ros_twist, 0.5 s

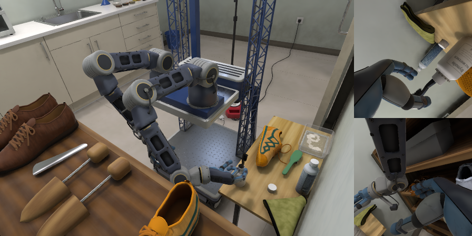R 553 204 126, -27 94 -20, 96 28 1, 76, tips 12 -5 104, 18 84 105, 3 83 105, -11 84 102. L 451 457 133, -99 15 -3, -15 -99 0, 48, tips 13 -9 105, 20 -70 106, 5 -70 105, -8 -34 55. Camera 961 663 787, -57 -54 -61, -64 77 -9

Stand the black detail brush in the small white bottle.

right_twist: {linear: {x: 0.000, y: 0.000, z: 0.000}, angular: {x: 0.00, y: 0.00, z: 0.00}}
right_gripper: {position: 0.076}
right_thumb: {thumb_x: 0.000, thumb_y: 0.000, thumb_z: 0.000}
right_index: {index_x: 0.000, index_y: 0.000, index_z: 0.000}
right_middle: {middle_x: 0.000, middle_y: 0.000, middle_z: 0.000}
right_ring: {ring_x: 0.000, ring_y: 0.000, ring_z: 0.000}
left_twist: {linear: {x: 0.041, y: -0.007, z: 0.149}, angular: {x: -0.11, y: -0.54, z: -0.11}}
left_gripper: {position: 0.050}
left_thumb: {thumb_x: 0.000, thumb_y: 0.000, thumb_z: 0.000}
left_index: {index_x: 0.000, index_y: 0.000, index_z: 0.000}
left_middle: {middle_x: 0.000, middle_y: 0.000, middle_z: 0.000}
left_ring: {ring_x: 0.000, ring_y: 0.000, ring_z: 0.000}
